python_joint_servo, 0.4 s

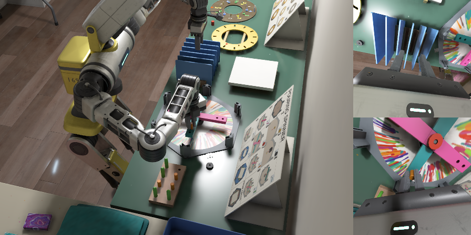R joints 80 32 -81 114 -97 96 130, 375 -81 79, 0 0 -100, 75 66 0, 12. L joints 117 75 -101 123 104 -99 45, 341 306 184, 0 0 -100, -7 -100 0, 41. Torso joints 349. Base. Camera 610 -1178 1227, -18 69 -70, 98 21 -5
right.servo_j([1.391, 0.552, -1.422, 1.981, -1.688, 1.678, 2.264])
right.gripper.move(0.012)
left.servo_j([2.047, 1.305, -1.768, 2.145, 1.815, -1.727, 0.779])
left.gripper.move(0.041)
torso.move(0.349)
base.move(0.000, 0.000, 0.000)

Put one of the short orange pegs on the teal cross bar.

right.servo_j([1.380, 0.553, -1.429, 1.976, -1.701, 1.670, 2.258])
right.gripper.move(0.025)
left.servo_j([2.045, 1.306, -1.769, 2.146, 1.813, -1.725, 0.778])
